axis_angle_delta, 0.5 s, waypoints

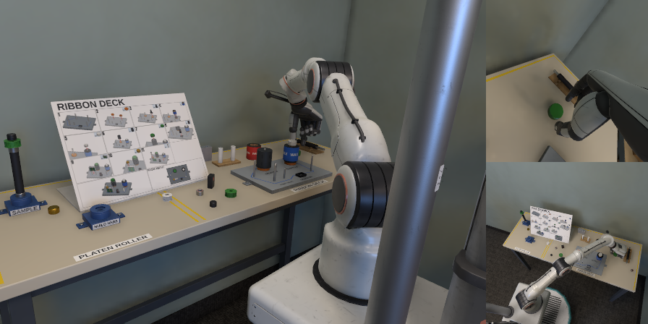R 662 -596 50, 0 -1 -100, 18 -98 1, 40, tips 21 24 176, 21 109 179, 9 62 105, -14 57 93, -30 56 84. Base. Camera -204 604 450, 67 -67 -32, -70 -71 5

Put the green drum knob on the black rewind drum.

position: 1.1 0.1 -1.8; gripper: 3.6; thumb: 0.0 0.2 0.0; index: 0.0 -0.3 -0.1; middle: 0.0 0.0 0.1; ring: 0.0 0.0 0.1; little: 0.0 0.0 0.1
base: 0.0 0.0 0.0
